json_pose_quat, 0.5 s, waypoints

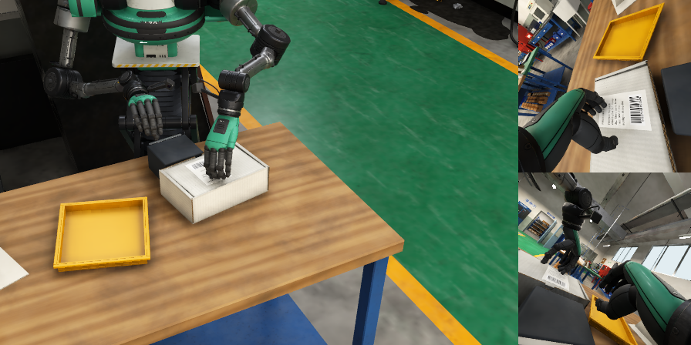R 561 37 989, 75 24 -62, 59 18 79, 21, tips 15 29 124, 21 65 126, 4 65 125, -12 65 121, -27 67 109. L 662 205 951, -8 13 -99, -87 47 14, 60, tips 15 -10 124, 21 -87 126, 4 -83 125, -12 -83 122, -27 -85 109. Base. Camera 2150 194 1973, -82 6 -57, 6 100 2
{"right": {"position": [0.561, 0.037, 0.989], "rotation": [0.256, 0.535, 0.723, 0.354], "gripper": 0.021, "thumb": [0.015, 0.029, 0.124], "index": [0.021, 0.065, 0.126], "middle": [0.004, 0.065, 0.125], "ring": [-0.012, 0.065, 0.121], "little": [-0.027, 0.067, 0.109]}, "left": {"position": [0.662, 0.205, 0.951], "rotation": [0.003, 0.508, -0.858, -0.078], "gripper": 0.060, "thumb": [0.015, -0.010, 0.124], "index": [0.021, -0.087, 0.126], "middle": [0.004, -0.083, 0.125], "ring": [-0.012, -0.083, 0.122], "little": [-0.027, -0.085, 0.109]}, "base": [0.000, 0.000, 0.000]}

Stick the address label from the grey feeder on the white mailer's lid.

{"right": {"position": [0.527, -0.016, 1.006], "rotation": [0.256, 0.625, 0.682, 0.282], "middle": [0.004, 0.064, 0.125], "little": [-0.027, 0.067, 0.110]}, "left": {"position": [0.666, 0.193, 0.948], "rotation": [0.036, 0.517, -0.853, -0.059], "index": [0.022, -0.087, 0.125], "ring": [-0.012, -0.084, 0.122]}, "base": [0.000, 0.000, -0.001]}
